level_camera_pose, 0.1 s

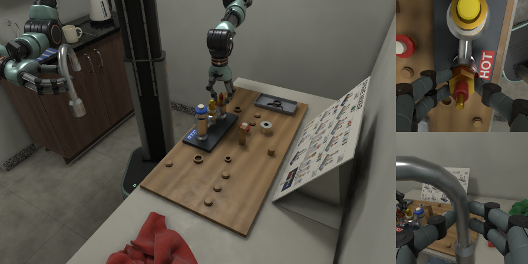R -353 350 640, 97 17 -18, -19 0 -98, 13, tips 0 -15 144, 12 15 145, -12 14 145. L 72 600 925, 5 100 -2, -87 5 49, 24, tips 0 22 146, 12 -20 147, -12 -20 147. Base. Camera 717, -2 64 77, 100 3 0
R412587410597517482481500402013t500500500i500500500m500500500 L518650481505600498413505549024t500500500i500500500m500500500 B500500500

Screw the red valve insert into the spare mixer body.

R412587410597517482481500402000t500531482i500471485m500471485 L518650481505600498414505552008t500477488i500517492m500517491
